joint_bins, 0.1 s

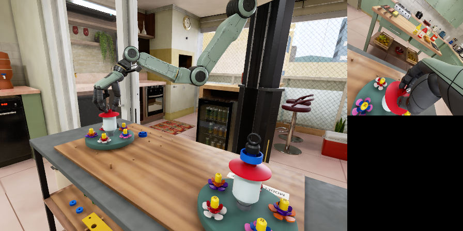R joints 3 28 83 13 -76 -20, 745 30 168, 0 0 -100, 95 31 0, 17, tips 20 36 148, 31 72 150, 8 72 150, -13 52 67. Torso joints 816. Base. Camera 725 826 345, -33 -91 -26, -94 33 3

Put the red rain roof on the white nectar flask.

128 128 128 128 128 128 33 128 125 129 128 130 128 128 130 129 128 128 128 128 128 128 128
